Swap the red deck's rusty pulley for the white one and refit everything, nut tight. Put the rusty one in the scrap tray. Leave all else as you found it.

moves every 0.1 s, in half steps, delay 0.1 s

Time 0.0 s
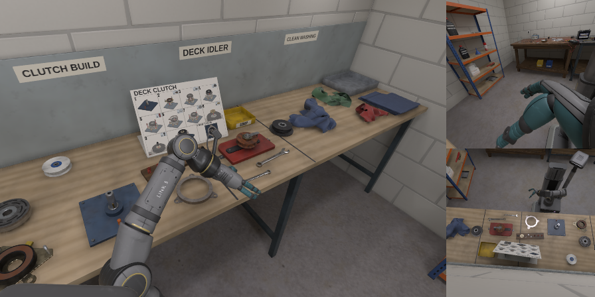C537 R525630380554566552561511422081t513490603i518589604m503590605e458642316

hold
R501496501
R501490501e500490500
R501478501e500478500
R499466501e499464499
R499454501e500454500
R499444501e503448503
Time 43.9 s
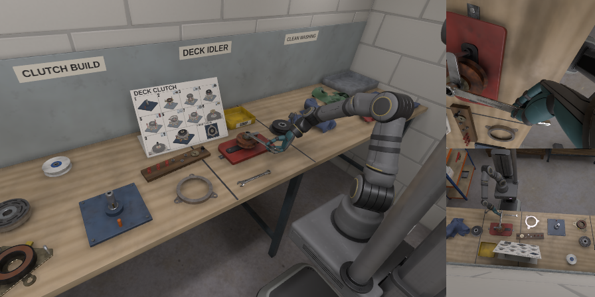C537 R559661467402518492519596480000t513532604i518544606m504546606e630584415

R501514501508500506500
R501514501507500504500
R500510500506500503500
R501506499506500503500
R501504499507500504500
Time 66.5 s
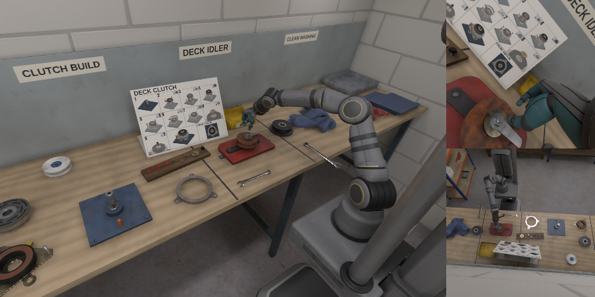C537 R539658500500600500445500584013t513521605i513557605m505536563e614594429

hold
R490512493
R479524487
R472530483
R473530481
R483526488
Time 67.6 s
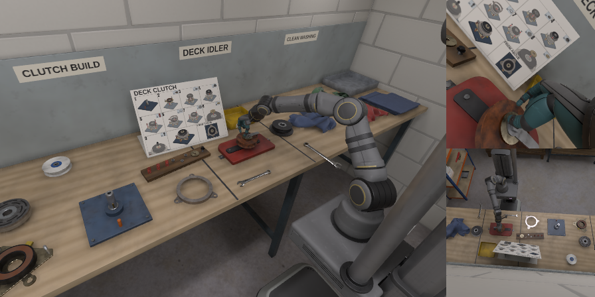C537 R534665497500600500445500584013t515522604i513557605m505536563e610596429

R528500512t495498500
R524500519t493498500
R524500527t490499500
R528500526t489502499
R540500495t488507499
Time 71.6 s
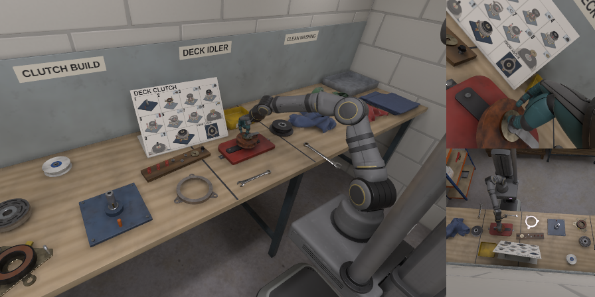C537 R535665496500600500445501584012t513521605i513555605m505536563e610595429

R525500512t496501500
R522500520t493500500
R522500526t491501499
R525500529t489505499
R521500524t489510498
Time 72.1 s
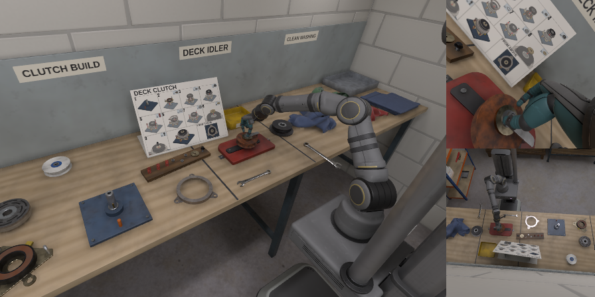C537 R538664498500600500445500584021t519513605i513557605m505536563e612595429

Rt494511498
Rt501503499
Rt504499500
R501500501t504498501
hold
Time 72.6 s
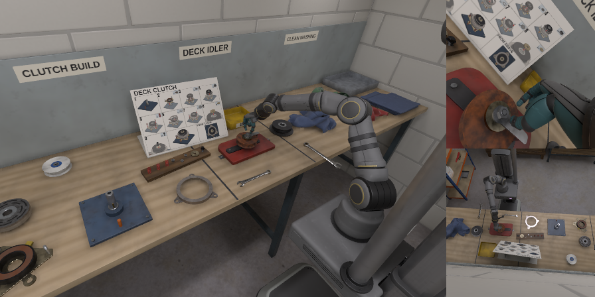C537 R541665501500600500445500584012t510523604i513557605m505536563e614596430

R512500486
R529498455
R533498443t501500500
R515498449
R493500473
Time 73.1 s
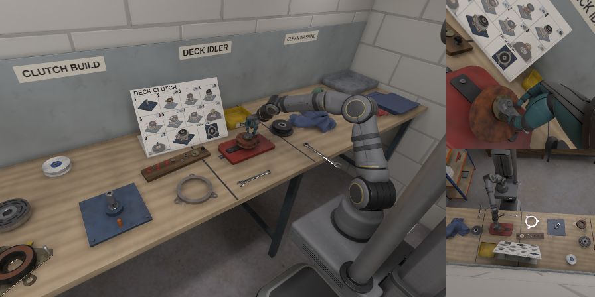C537 R543665498500600500445500584013t512521604i513557605m505536563e616591426

R478500491
R476500495i500501500
R478500485
R478500477i501499500
R479500473
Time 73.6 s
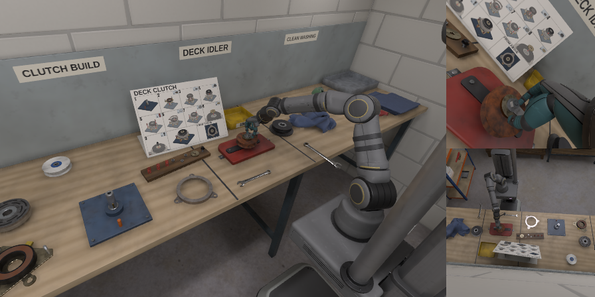C537 R542664493500600500446500584015t513521604i512562605m505536563e615590424

R470500492i502492500e488512511
R458500529i502490499
R464500552i501491499
R485500548i500498500
R511500528i499502500
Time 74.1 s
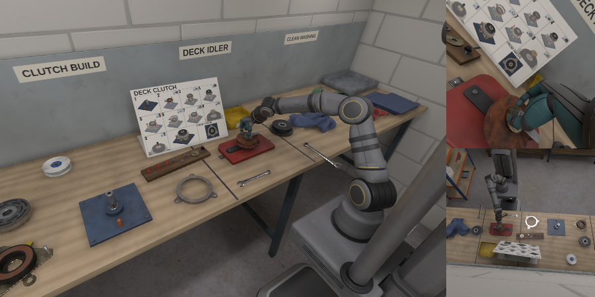C537 R535664494500600500445500584012t513521604i514556605m505536563e611594428

R524498510
R527498508t497501500
R524500516
R522500523t492500500
R524500530t490503499
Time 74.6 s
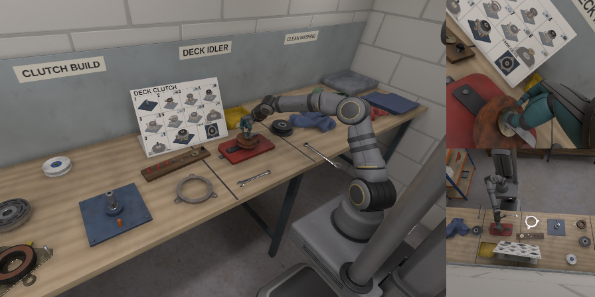C537 R537664497500600500445500584015t519520605i513557605m505536563e612595429

R534500512t489507498
R544500477t491511498
R538498450t499506499
R516498451t503501500
R492500472t505499501
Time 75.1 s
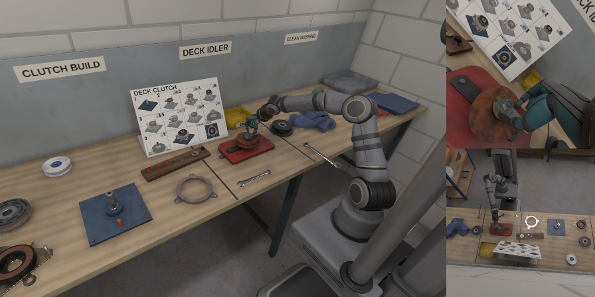C537 R544664496500600500445500584012t508522604i513558605m505536563e616592426

R478502491
R476500495
R478500485
R481500477
R482500473i502495500
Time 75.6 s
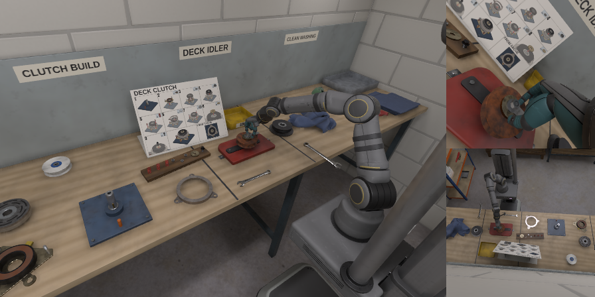C537 R542664493500600500446500584015t513521605i512562606m505536563e615590425

R473500492i502491500
R460498530i502489499
R465500553i501491499
R485500548i500499500
R509500527i499503500
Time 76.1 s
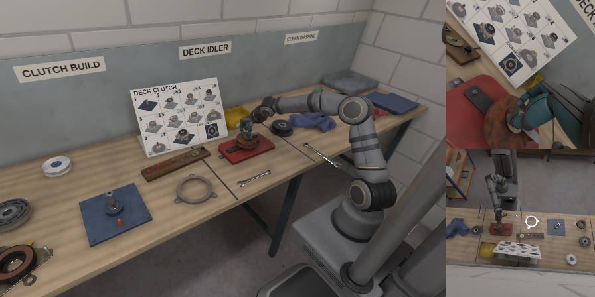C537 R536664492500600500445500584012t513521605i514556605m505536563e611594427

R524498510
R527500508t497501499e520496503
R524500516
R522500523t492500499
R524500530t490503499
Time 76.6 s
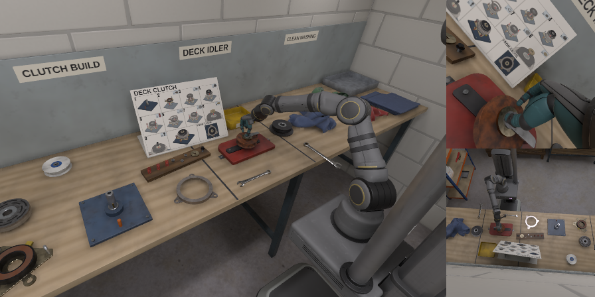C537 R537664497500600500445500584016t519519605i513557605m505536563e612595429

R534500512t489507499
R541498474t492511498
R536498448t500505499
R516498451t504501500
R493500473t504499501
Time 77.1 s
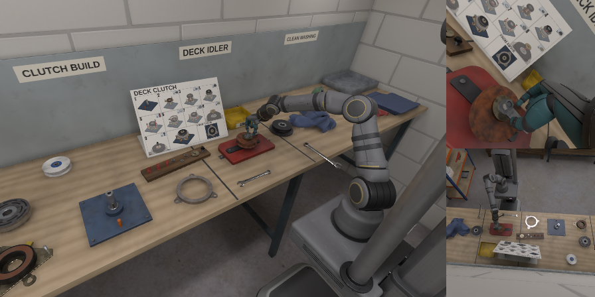C537 R544664496500600500445500584012t508522603i513558605m505536563e616592427

R479500493t503498501
R475500494
R478500485
R481500477
R482500473i501495500
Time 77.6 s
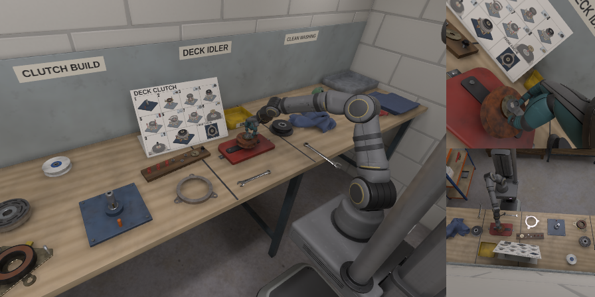C537 R542664493500600500446500584016t513521604i512562606m505536563e615590425

R473500492i502491499
R458498529i502489499
R464500552i501491498
R485500548i500498500
R511500528i499502500
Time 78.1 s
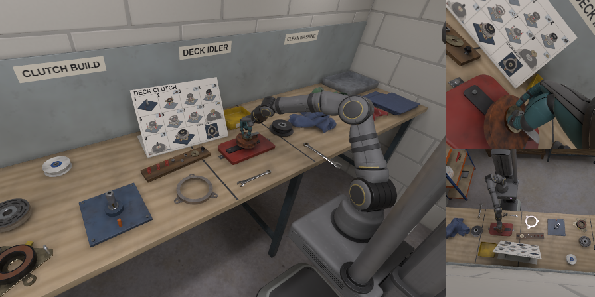C537 R535664494500600500445500584013t513521605i513555605m505536563e611594427

R524498510
R525500509
R524500516t495501499i500501500
R521500524t492502499
R522500529t491505499
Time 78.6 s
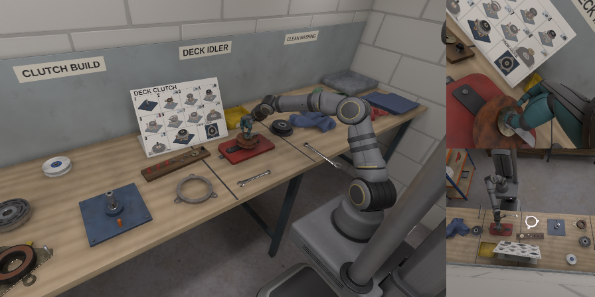C537 R537664497500600500445500584017t519518605i513557605m505536563e612595429

R521500527t490509499
Rt493512498
R506500506t499506499
Rt503500500
Rt504498501
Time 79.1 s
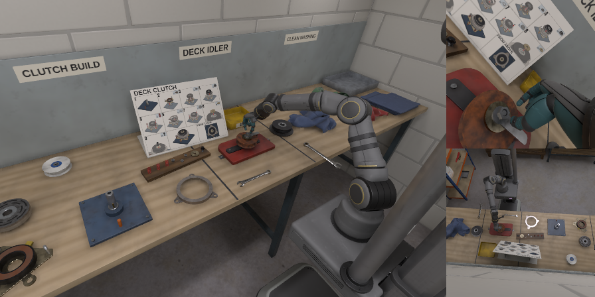C537 R541664501500600500445500584011t508523604i513557605m505536563e614596430

hold
R504498496
R520498472t501499500
R535498447e532460461
R526498444e525464462
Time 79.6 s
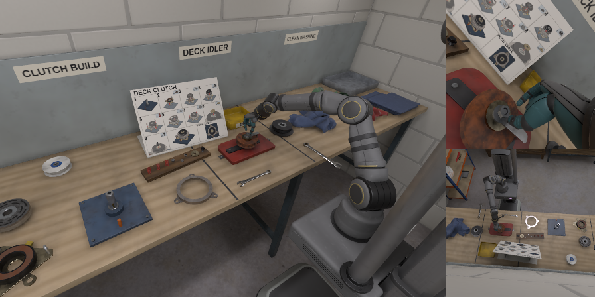C537 R541664501500600500445500584013t512521604i513557605m505536563e614595429

R505500459e509480478
R483500483
R476500495
R475500491
R476500481
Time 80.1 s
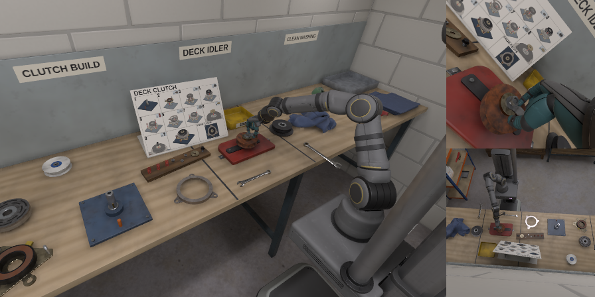C537 R544664493500600500446500584014t513521604i512558605m505536563e616590425

R478500474i501497500
R479500478i501493500
R469498511i501491499
R460498547i501492499
R472500555i500498499
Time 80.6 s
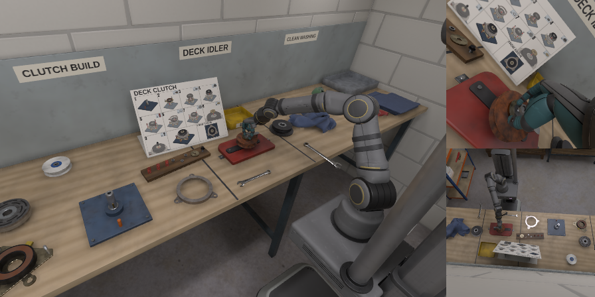C537 R538664490500600500445500584014t513521604i513558606m505536563e614591425

R498502541i500501500
R520500517i499502500
R530498508
R525500512t496501500
R519500520t495503499i500501500
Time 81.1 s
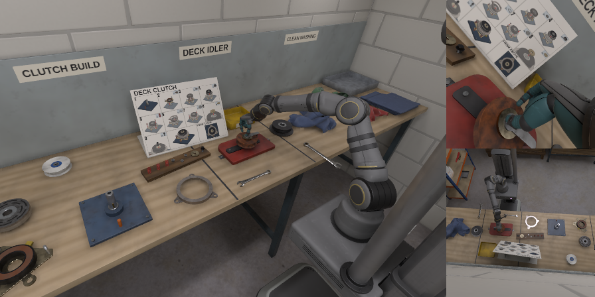C537 R537664497500600500445500584016t516518605i513557605m505536563e612595429

R517500526t495506499
R519500520t497509499
R531498486t500509499
R542498454t501503500
R529498447t502499500
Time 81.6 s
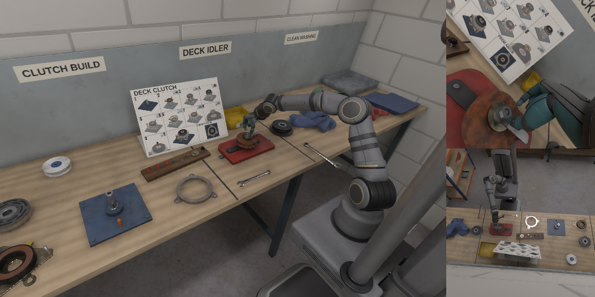C537 R540664500500600500445500584013t511521604i513558605m505536563e615595430

R505500462
R483500483
R476500495
R479500490
R483500483i501496500
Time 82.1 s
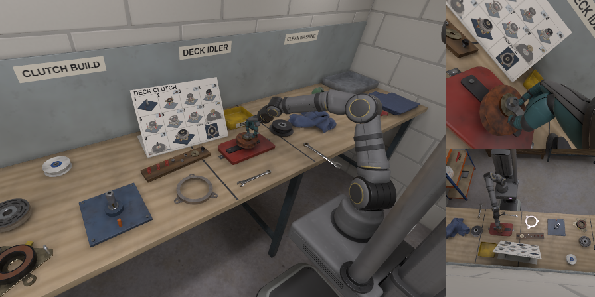C537 R543664493500600500445500584015t513521604i512561605m505536563e616590425

R485500476
R481500480i501492499
R467500512i501490499
R461500546i500491499
R472500555i500497500
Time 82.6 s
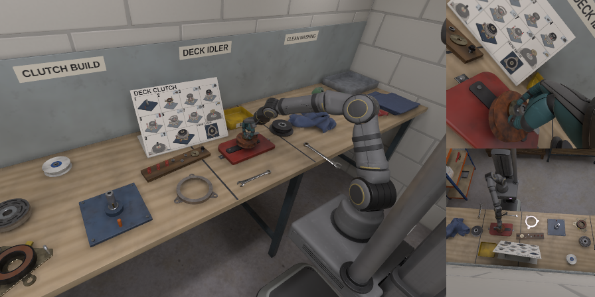C537 R539664490500600500445500584014t513521604i513560606m505536563e613590424

R497500540i500502500
R518498516
R528498506e521496502
R527500510t496500500
R522500520t494500500
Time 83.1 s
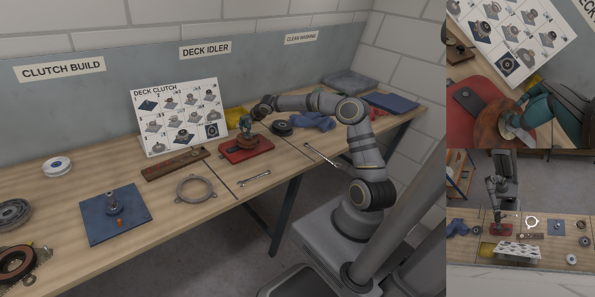C537 R536664497500600500445500584013t518521604i513557605m505536563e612595429

R521500527t492503500
R519500529t493507499
R514500520t497509499
Rt501504499
Rt503500500
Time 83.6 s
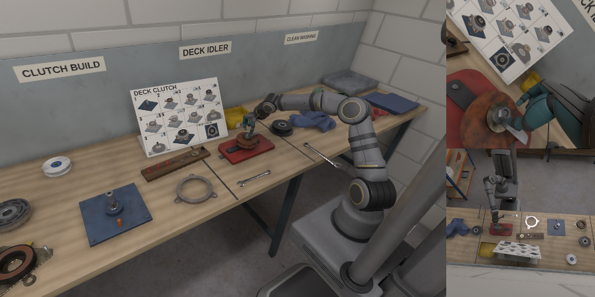C537 R541664501500600500445500584013t510521604i513557605m505536563e614596431

hold
hold
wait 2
R499500499
hold
hold
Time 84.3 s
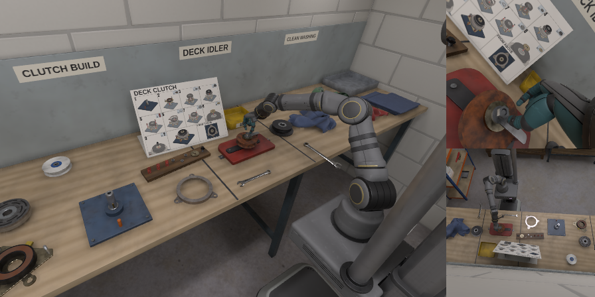C537 R541664501500600500445500584013t512521604i513557605m505536563e614596431

hold
hold
R499498493500494500500
R497500483500490500500
R496500476500484500500
R498500475500484500500
